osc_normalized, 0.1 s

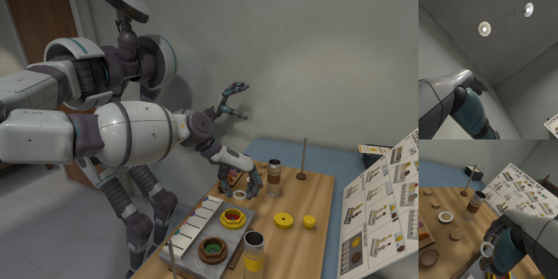R 636 -125 92, 3 1 -100, 91 42 3, 38, tips 21 29 153, 33 87 155, 9 88 155. L 477 313 249, 100 -1 -2, -2 9 -100, 119, tips 21 14 152, 30 -130 154, 6 -130 154. Base. Camera 876 -690 543, -47 79 -40, 87 49 -5

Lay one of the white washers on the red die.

[0.015, -0.103, 0.018, -0.002, 0.008, 0.104, 0.61, 0.000, 0.000, 0.000, 0.000, 0.000, 0.000, 0.000, 0.000, 0.000, 0.000, 0.000, 0.000, 0.000, 0.000, 0.000, -1.00, 0.000, 0.000, 0.000, 0.000, 0.000, 0.000, 0.000, 0.000, 0.000, 0.000, 0.000, 0.000]
